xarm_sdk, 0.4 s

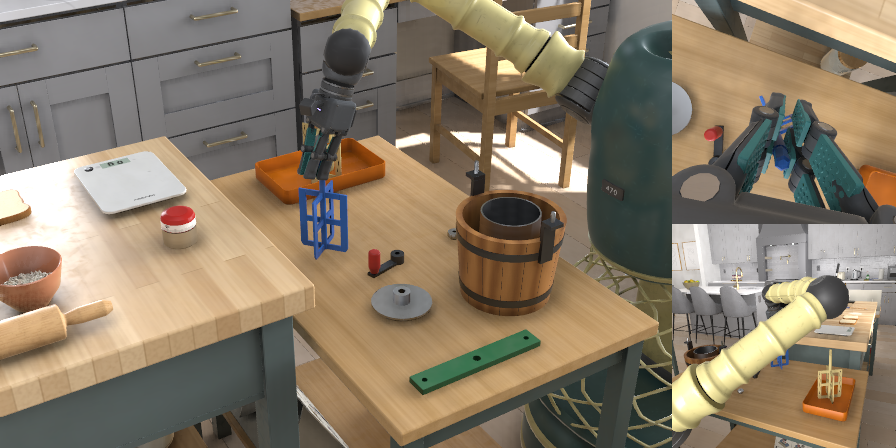R 794 -205 210, 34 1 -94, 4 -100 0, 11. Camera 1530 1201 1010, -42 -76 -50, -87 50 -2
arm.set_servo_cartesian([793.8, -205.0, 210.3, 180.0, -20.2, 2.4])
arm.set_gripper_position(81)

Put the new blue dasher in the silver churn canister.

arm.set_servo_cartesian([771.7, -156.2, 286.4, 179.9, -20.3, 0.9])
arm.set_gripper_position(4)
